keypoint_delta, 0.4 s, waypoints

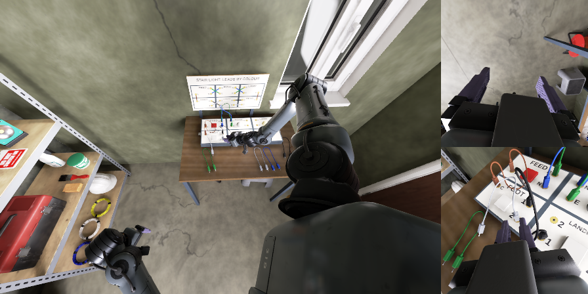R 42 782 569, -60 64 48, 64 2 77, 21. L -332 718 -9, 0 100 0, 36 0 93, 94. Base. Head -69 57. Camera 1668, 0 84 54, 100 0 0

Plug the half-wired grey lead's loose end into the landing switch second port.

R444449499542551467565560462 L499500500500500501500500501 B500500500 E500500
